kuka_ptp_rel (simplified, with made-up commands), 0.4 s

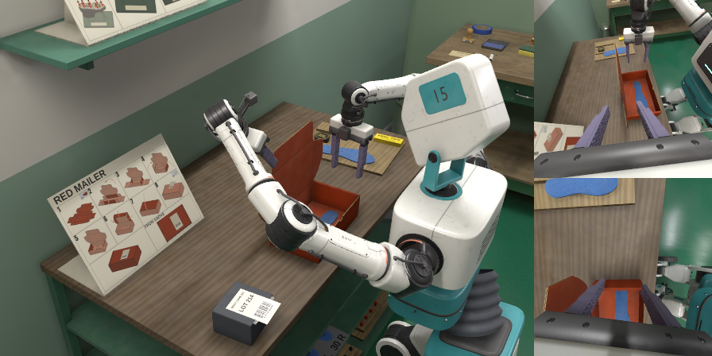R joints 131 43 -109 104 -59 92 -26, 417 -195 144, 1 1 -100, -99 12 -1, 83. L joints 129 37 -101 61 146 -94 127, 507 150 325, 2 -64 -76, -100 -3 0, 62. Torso joints 198. Base. Camera -224 1209 1106, 47 -69 -55, -83 -56 0

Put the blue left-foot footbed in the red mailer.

R: PTP_REL {A1 2.37, A2 9.37, A3 -5.49, A4 -4.65, A5 -3.86, A6 4.17, A7 1.64}
L: PTP_REL {A1 -0.11, A2 0.14, A3 -0.03, A4 0.29, A5 -0.05, A6 0.21, A7 -0.01}
SET_torso({t1 1.5})
